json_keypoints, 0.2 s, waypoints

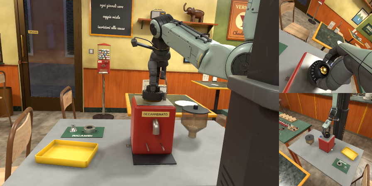R 471 247 281, 0 0 -100, 100 1 0, 60, tips 20 17 149, 30 96 150, 8 96 150, -13 49 80. Camera -325 216 418, 97 11 -21, 12 -99 5
{"arm": {"points": [471.4, 246.1, 401.2, 431.4, 246.1, 281.2, 511.3, 247.1, 281.2], "thumb": [19.6, 16.6, 148.7], "index": [30.4, 95.5, 150.1], "middle": [7.7, 95.7, 150.2], "ring": [-13.5, 48.5, 79.7]}}

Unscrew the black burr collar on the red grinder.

{"arm": {"points": [471.8, 247.8, 401.4, 433.9, 259.2, 281.4, 509.5, 236.4, 281.3], "thumb": [19.7, 17.7, 148.7], "index": [30.4, 94.0, 150.1], "middle": [7.7, 94.9, 150.2], "ring": [-13.5, 48.5, 79.8]}}
